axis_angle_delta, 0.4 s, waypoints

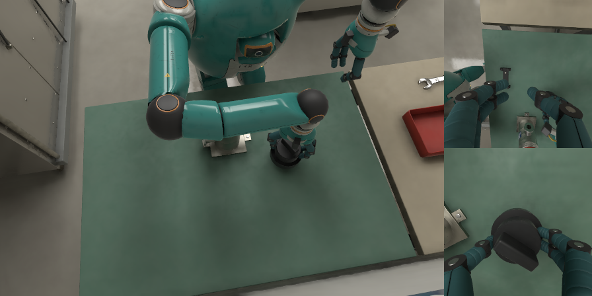R 463 -61 62, 0 0 -100, 62 78 0, 63, tips 0 -43 145, 12 37 147, -12 38 146. L 368 117 214, -1 -1 -100, 96 -27 0, 30, tips 0 24 145, 12 -23 146, -12 -23 147. Base. Camera 680 -364 833, -36 15 -92, 41 91 -1

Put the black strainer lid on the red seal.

right position: -3.5 -4.9 12.8; rotation: -0.04 0.02 1.00 0.5; gripper: 4.8; thumb: 0.0 2.9 -0.6; index: 0.0 -2.2 -0.4; middle: 0.0 -2.3 -0.4
left position: 0.0 0.0 0.0; gripper: 3.0; thumb: 0.0 0.0 0.0; index: 0.0 0.0 0.0; middle: 0.0 0.0 0.0
base: 0.0 0.0 0.0
